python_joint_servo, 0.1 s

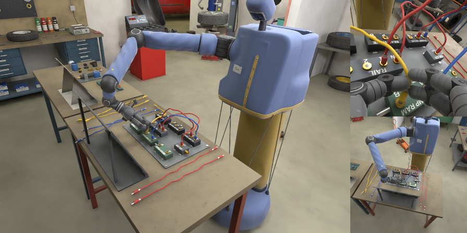R joints 98 43 -117 88 -67 63 70, 681 -202 88, -58 60 -55, 52 79 32, 0, tips 0 -10 159, 15 8 161, -15 10 160. Torso joints 692. Base. Camera 1272 783 830, -53 -68 -51, -79 61 1
arm.servo_j([1.707, 0.748, -2.038, 1.535, -1.172, 1.098, 1.214])
arm.gripper.move(0.000)
arm.move_thumb(0.000, -0.010, 0.159)
arm.move_index(0.015, 0.008, 0.161)
arm.move_middle(-0.015, 0.010, 0.160)
torso.move(0.692)
base.move(0.000, 0.000, 0.000)

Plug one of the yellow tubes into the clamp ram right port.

arm.servo_j([1.716, 0.726, -2.064, 1.493, -1.190, 1.125, 1.177])
arm.move_thumb(0.000, -0.006, 0.157)
arm.move_index(0.015, 0.004, 0.159)
arm.move_middle(-0.015, 0.007, 0.159)
